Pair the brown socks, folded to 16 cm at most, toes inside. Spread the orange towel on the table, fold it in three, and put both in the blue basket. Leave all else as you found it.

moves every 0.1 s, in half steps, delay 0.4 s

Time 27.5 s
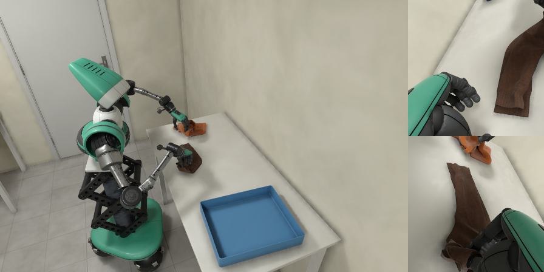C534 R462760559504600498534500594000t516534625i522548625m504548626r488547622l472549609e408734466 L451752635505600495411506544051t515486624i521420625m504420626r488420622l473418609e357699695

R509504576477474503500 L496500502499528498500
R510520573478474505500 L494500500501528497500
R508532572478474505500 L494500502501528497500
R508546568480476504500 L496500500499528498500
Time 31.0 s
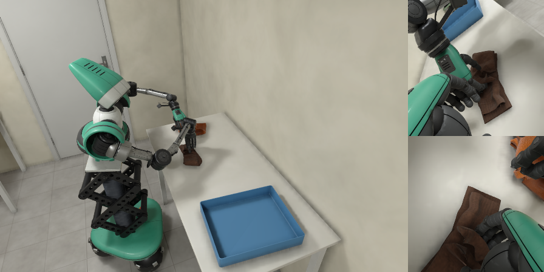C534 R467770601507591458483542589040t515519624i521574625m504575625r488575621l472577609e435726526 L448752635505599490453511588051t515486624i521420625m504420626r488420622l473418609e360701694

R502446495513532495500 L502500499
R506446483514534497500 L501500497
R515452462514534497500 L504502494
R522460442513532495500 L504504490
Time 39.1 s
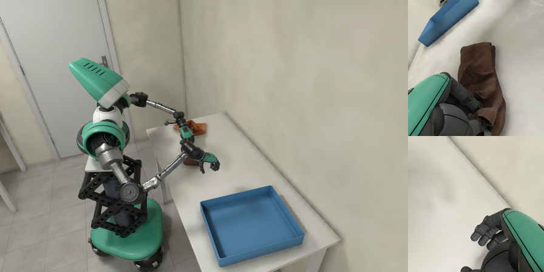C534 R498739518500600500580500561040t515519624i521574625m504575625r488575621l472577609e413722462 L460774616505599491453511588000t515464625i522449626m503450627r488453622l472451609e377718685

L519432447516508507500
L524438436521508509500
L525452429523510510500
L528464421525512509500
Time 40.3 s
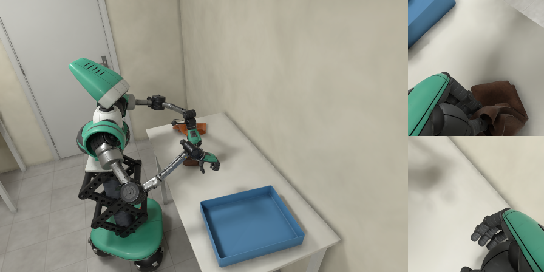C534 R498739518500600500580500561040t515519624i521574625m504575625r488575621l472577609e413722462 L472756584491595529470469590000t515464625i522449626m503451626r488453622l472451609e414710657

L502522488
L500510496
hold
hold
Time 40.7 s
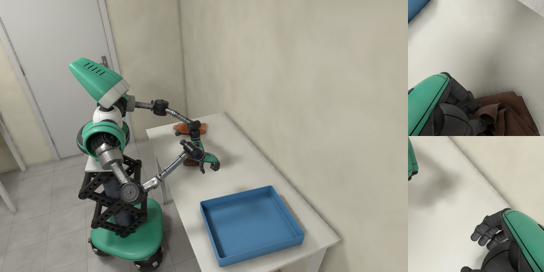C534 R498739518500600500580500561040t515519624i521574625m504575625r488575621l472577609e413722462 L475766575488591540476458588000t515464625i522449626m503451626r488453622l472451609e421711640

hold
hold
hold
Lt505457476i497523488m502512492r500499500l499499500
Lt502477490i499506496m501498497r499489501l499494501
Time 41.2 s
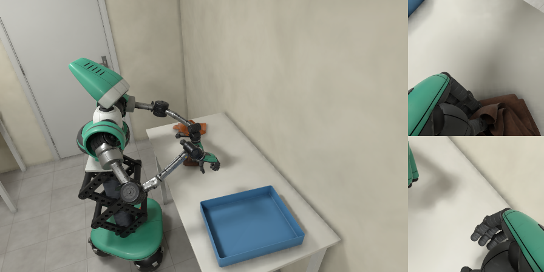C534 R498739518500600500580500561040t515519624i521574625m504575625r488575621l472577609e413722462 L475768574488591541476458588000t515464625i522449626m503451626r488453622l472451609e421712638

Lt500505499i500486501m500482499r499475502l498482501
Lt499518500i500478499m500480500r499477500l500477500
Lt499522500i499479499m501483499r501484499
Lt500516501i499487499m500488500r501493498
Lt500505500i500496500m500494500l501494499
Lm500498500
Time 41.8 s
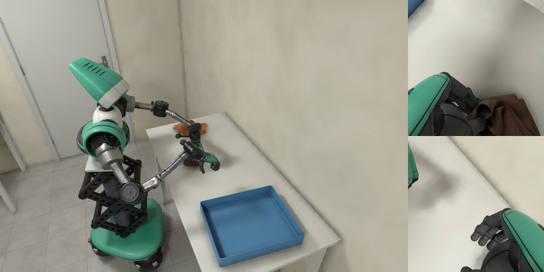C534 R498739518500600500580500561040t515519624i521574625m504575625r488575621l472577609e413722462 L475768574488591541476458588006t516462623i522442626m504440625r487436624l471440610e421712638

Lt500499500i500501500
hold
L501498497
L502498495
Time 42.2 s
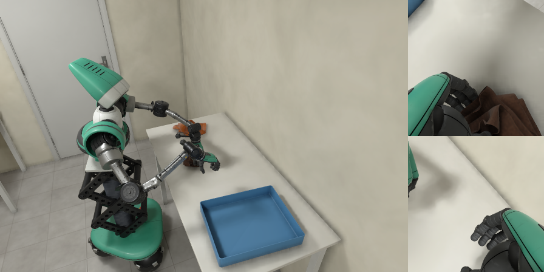C534 R498739518500600500580500561040t515519624i521574625m504575625r488575621l472577609e413722462 L475768574488591541477458588042t515482624i521425625m504425625r487425622l472425609e421712638

L504496488
L506494483
L507492474
L507492469
L508490467
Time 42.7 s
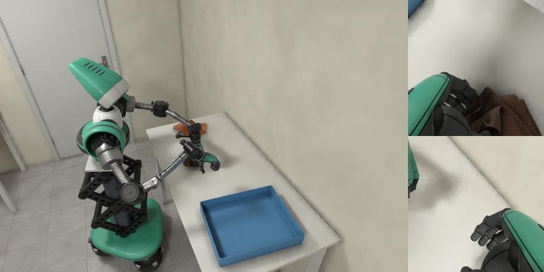C534 R498739518500600500580500561040t515519624i521574625m504575625r488575621l472577609e413722462 L475768574488591541477458588041t515481624i521425625m504426625r487425622l472423609e422712637

L509486468499498498500
L508478471498494496500
L506468478496486495500
L505456487493480492500
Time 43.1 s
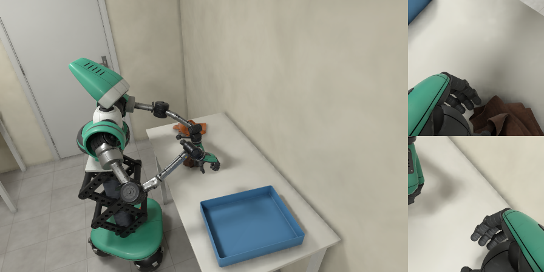C534 R498739518500600500580500561040t515519624i521574625m504575625r488575621l472577609e413722462 L477767569488591541477458587041t515481624i521425625m504426625r487425622l472423609e423711632

L503446497490474491500
L499442509487468490500e498484548
L497444525487466490500
L495452547487464488500
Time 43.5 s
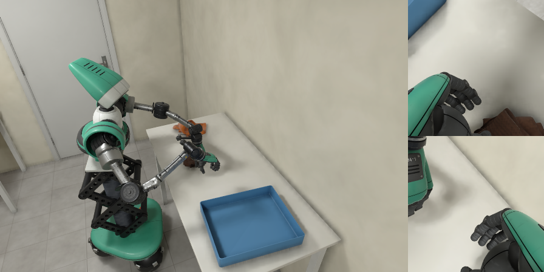C534 R498739518500600500580500561040t515519624i521574625m504575625r488575621l472577609e413722462 L478762563488591539472459587041t515481624i521425625m504426625r487425622l472423609e424709628

L497460566487464488500
L495468582487464490500
L494472591489466489500
L494474595489466489500
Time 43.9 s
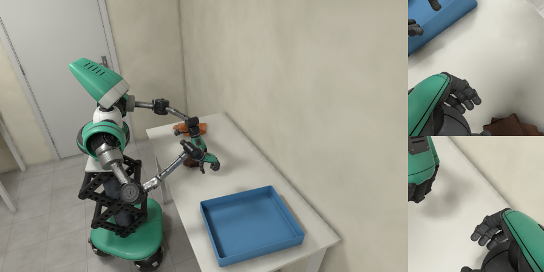C534 R498739518500600500580500561040t515519624i521574625m504575625r488575621l472577609e414723462 L479752564488595530452468582041t515481624i521425625m504426625r487425622l472423609e424706636

L494476595489464489500
L492474596487464490500e442496580
L492474596487464490500e438492575
L492476592487468490500
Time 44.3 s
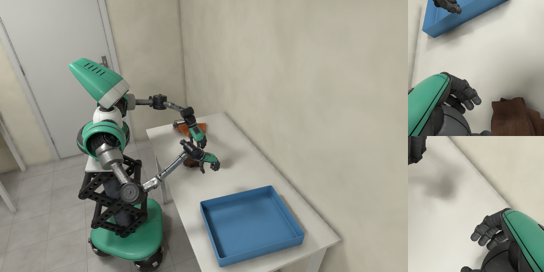C534 R498739518500600500580500561040t515519624i521574625m504575625r488575621l472577609e414723462 L478745579490598518431480569041t515481624i521425625m504426625r487425622l472423609e417707654

L495480582490470491500
L494484565493476492500
L497488545496484495500
L498492527497490497500
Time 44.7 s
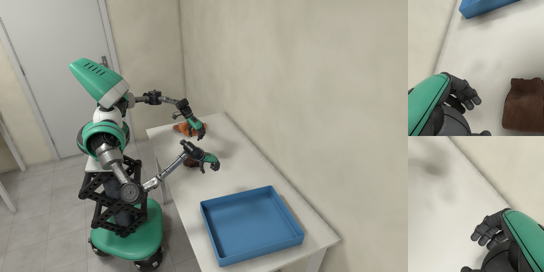C534 R498739518500600500580500561040t515519624i521574625m504575625r488575621l472577609e413722462 L477740598495600507414492551041t515481624i521425625m504426625r487425622l472423609e405707671

hold
hold
hold
hold
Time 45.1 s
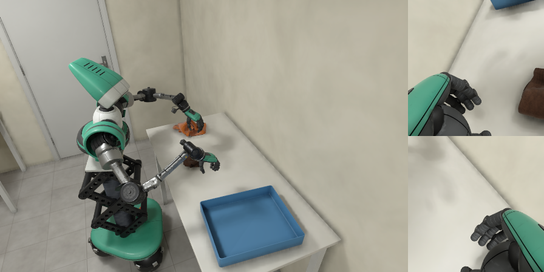C534 R498739518500600500580500561040t515519624i521574625m504575625r488575621l472577609e413722462 L476736611500600501407500536041t515481624i521425625m504426625r487425622l472423609e396706679

hold
B502508507
B505522521
B507539537
B509551548
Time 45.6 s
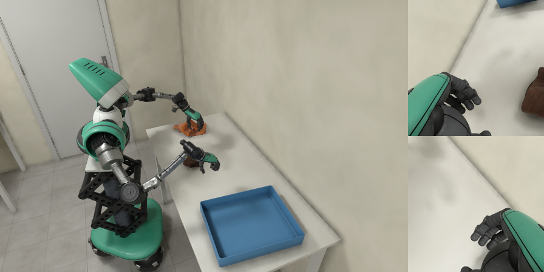C534 R498739518500600500580500561040t515519624i521574625m504575625r488575621l472577609e413722462 L476736613500600500406500534041t515481624i521425625m504426625r487425622l472423609e395706680

B510556552
B510554550
B508543541
B505528527
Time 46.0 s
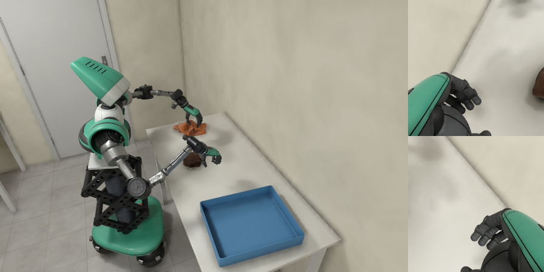C534 R501739537500600501575500566040t515519624i521574625m504575625r488575621l472577609e419722472 L473736630500600501404500527041t515481624i521425625m504426625r487425622l472423609e389706690

hold
hold
hold
hold
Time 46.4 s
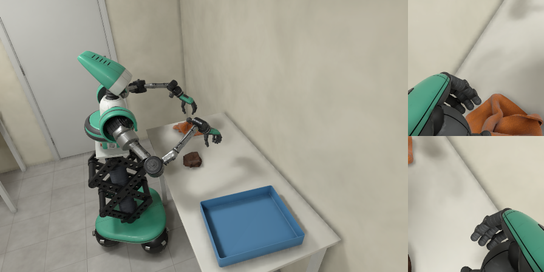C534 R502739580500600499566501575040t515519624i521574625m504575625r488575621l472577609e431722504 L463736668500600499401500514041t515481624i521426625m504426625r487425622l472423609e371706716

hold
hold
hold
hold
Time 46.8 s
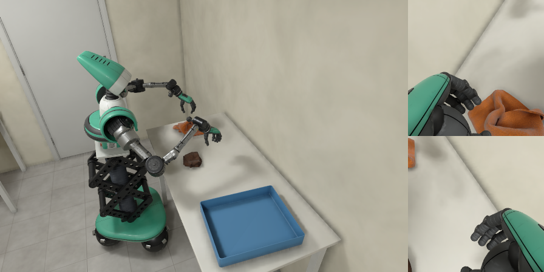C534 R503739580500600500565500576040t515519624i521574625m504575625r488575621l472577609e432722508 L462736668500600500401500514041t515481624i521426625m504426625r487425622l472423609e368706718

hold
hold
R495500513t500499500i500501500m500501500r500502500l500502500 L504502505t500501500i500499500m500498500r500498500l500499500
R487502527498496501500 L509504507
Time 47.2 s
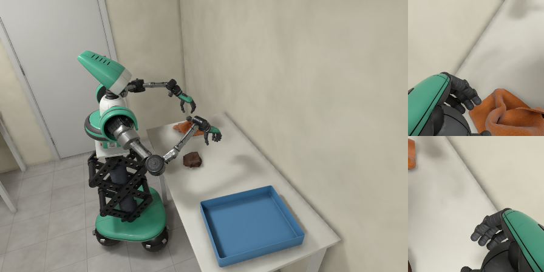C534 R502739582500600500565500576040t515519624i521574625m504575625r488575621l472577609e432722509 L462736669500600500401500514041t515481624i521426625m504426625r487425622l472423609e368706719

R477504548496494502500r500501500 L517506510501498502500m500499500r500499500
R468504565496492502500i500501500 L526508515500498504500
R459506586497490503500 L532510521500498504500
R454508599495488504500 L536514524500498504500
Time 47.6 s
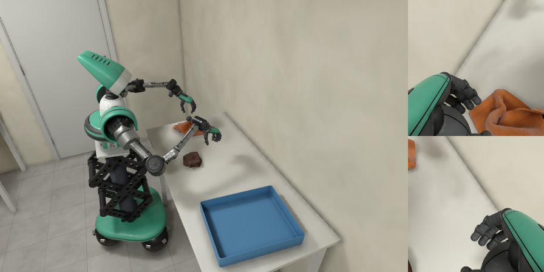C534 R502739583499600500565500576041t515519624i521575625m504575625r488576621l472577609e432722509 L462736669500600500401500514041t515481624i521425625m504425625r487424622l472423609e368706718

R450508607495488504500 L538516524502496504500
R450508607494488502500 L540514523502496504500
R450508605494486502500 L540514523502496504500
R450510605494486502500 L538514525
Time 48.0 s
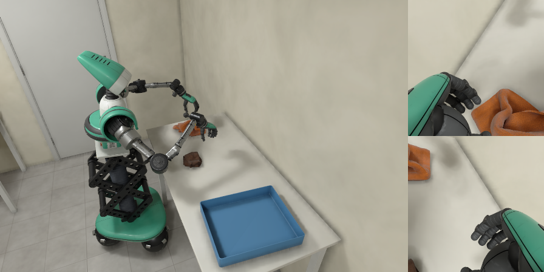C534 R495740597498600497560503580042t515518624i521576625m504576625r488576621l472578609e435725515 L468738673497600500401497512042t515482624i521425625m504424625r487424622l472422609e372707717

R451514602495488504500 L538520524502498504500
R454522599497490503500 L538526524502496504500
R456536593497490503500 L536540520
R459548586496490502500 L532552519501498502500
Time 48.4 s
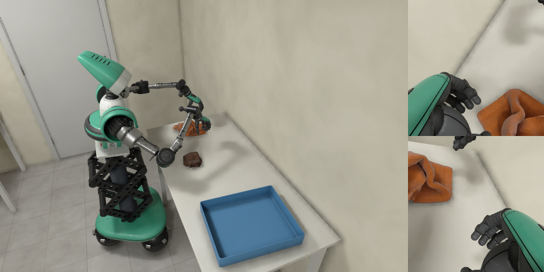C534 R485742618496600492553508585042t515518624i521576625m504576625r488576621l472578609e441727530 L475741677494600500401494510042t515482624i521425625m504424625r487424622l472422609e377707714

R465554573498492501500 L526560517
R472554559500496500500 L523556514500498500500
R481544542501498502500 L515546509500498500500
R487528527500498500500 L509530505e506504493
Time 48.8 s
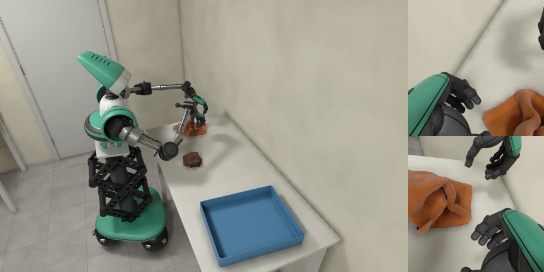C534 R476748638494599489546513588042t515518624i521576625m504576625r488576621l472578609e443729546 L483748682492600501401492508042t515482624i521425625m504424625r487424622l472422609e382708710

R492512512500498500500 L503514503
R497504503
L500500500
hold
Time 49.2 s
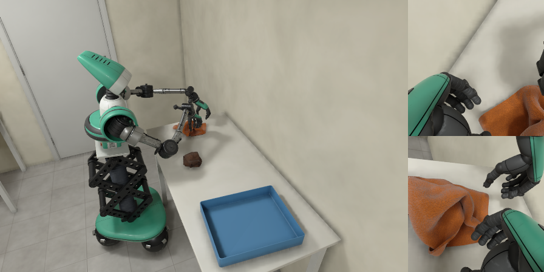C534 R471758649494599487543514589042t515518624i521576625m504576625r488576621l472578609e441732555 L487759685490600500401490507042t515482624i521425625m504424625r487424622l472422609e385712706

hold
hold
R502518499 L502518499
R502540499 L506538498501500502500
R504558498 L506556498
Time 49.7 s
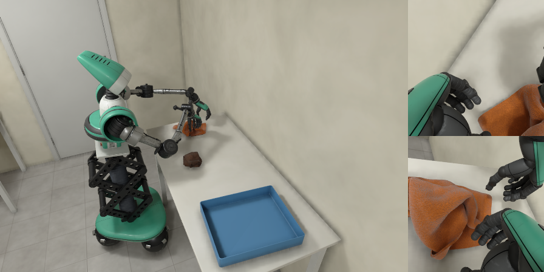C534 R471759650494599487542514590042t515518624i521576625m504576625r488576621l472578609e440732557 L487760685491600500401491507042t515482624i521425625m504424625r487424622l472422609e386712706

R504558498 L507558497
R502550499 L502550499
R499536498 L500536500
R500524500 L498524501
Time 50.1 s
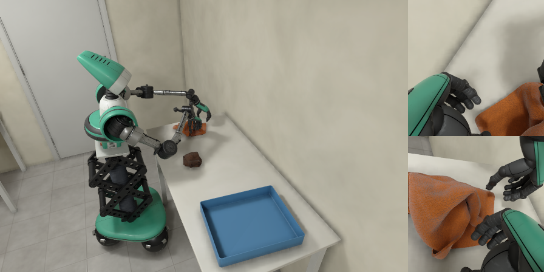C534 R471764650494599487542514590042t515518624i521576625m504576625r488576621l472578609e439733556 L488765685490599501401490507042t515482624i521425625m504424625r487424622l472422609e386713705

R500518500 L500518500
R498510501
Rm500501501 L500506500
hold
